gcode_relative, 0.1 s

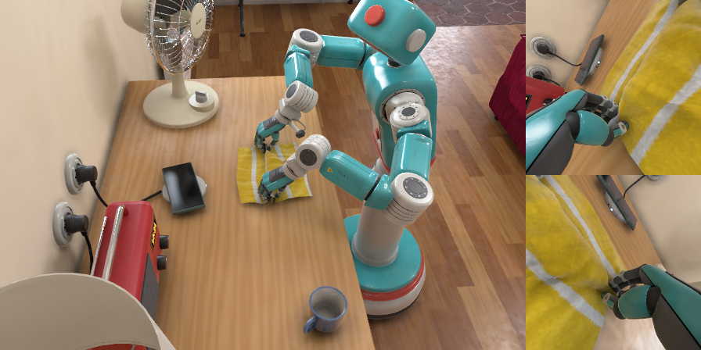R 400 95 759, 0 0 -100, 100 8 -1, 0, tips 11 29 79, 14 39 82, 3 39 82, -8 36 80, -18 36 72. L 398 250 759, -1 -1 -100, -99 10 1, 9, tips 10 -23 81, 14 -40 82, 3 -42 82, -8 -43 80, -18 -44 72. Camera 466 927 1507, -5 -70 -71, -100 6 0

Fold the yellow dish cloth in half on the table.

T1 G91 G1 X0.0 Y0.0 Z0.0 A0.0 B0.0 C0.0 S0.0
T2 G91 G1 X0.0 Y0.0 Z0.0 A0.0 B0.0 C0.0 S21.7
T2 M100 (thumb) 0.2 5.2 -0.5
T2 M100 (index) -0.1 -6.4 -0.6
T2 M100 (middle) 0.0 -5.7 0.5
T2 M100 (ring) -0.1 -4.4 0.0
T2 M100 (little) 0.0 -3.8 0.0
